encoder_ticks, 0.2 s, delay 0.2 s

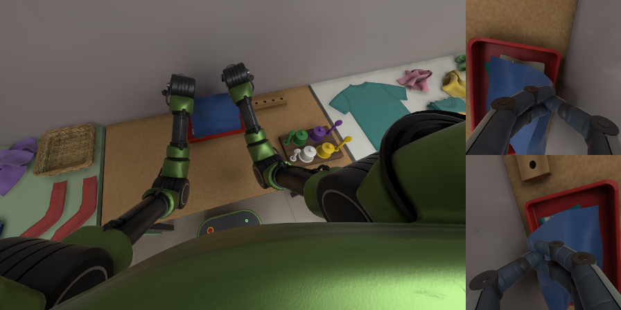R joints -9 22 102 -15 -70 -164, 683 -164 180, 26 -4 -96, -95 15 -26, 0, tips 0 -10 142, 12 -2 145, -12 -6 142. L joints -22 25 96 -22 -70 -157, 682 45 179, 27 2 -96, 96 7 27, 0, tips 0 11 141, 12 3 144, -12 0 142. Torso joints 612. Base. Camera 93 -15 795, 40 -10 -91, -25 -97 0
1944,2295,3208,1872,1250,179,0,0,-10,142,12,-2,145,-12,-6,142,1803,2336,3141,1792,1252,262,0,0,11,141,12,3,144,-12,0,142,612,0,0,2048

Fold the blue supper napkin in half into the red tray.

1955,2334,3096,1881,1302,188,0,0,10,130,12,-22,133,-12,-19,134,1819,2378,3025,1805,1303,276,0,0,-9,131,12,22,133,-12,12,135,612,0,0,2048
